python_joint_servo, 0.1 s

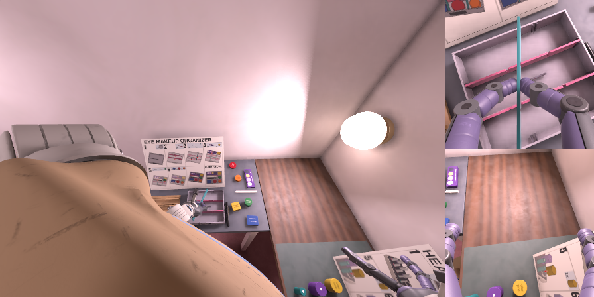R joints 5 55 -25 129 -38 -35 157, 387 -221 300, 63 44 -64, 57 -82 0, 126, tips 0 -74 146, 0 74 147. L joints -30 27 -41 106 48 -42 121, 205 325 76, 51 22 -83, 40 -92 0, 0, tips 0 6 145, 0 -8 146. Torso joints 705. Base. Head 42 48. Camera 70 53 793, 49 45 -74, 67 -74 0
right.servo_j([0.086, 0.959, -0.438, 2.251, -0.657, -0.610, 2.740])
right.gripper.move(0.126)
right.move_thumb(0.000, -0.074, 0.146)
right.move_index(0.000, 0.074, 0.147)
left.servo_j([-0.528, 0.479, -0.714, 1.853, 0.845, -0.735, 2.105])
left.gripper.move(0.000)
left.move_thumb(0.000, 0.006, 0.145)
left.move_index(0.000, -0.008, 0.146)
torso.move(0.705)
base.move(0.000, 0.000, 0.000)
head.move(0.739, 0.838)

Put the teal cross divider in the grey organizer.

right.servo_j([0.085, 0.959, -0.438, 2.250, -0.656, -0.609, 2.739])
left.servo_j([-0.414, 0.259, -0.717, 1.749, 1.063, -0.778, 1.946])
left.move_thumb(0.000, -0.003, 0.140)
left.move_index(0.000, 0.008, 0.138)
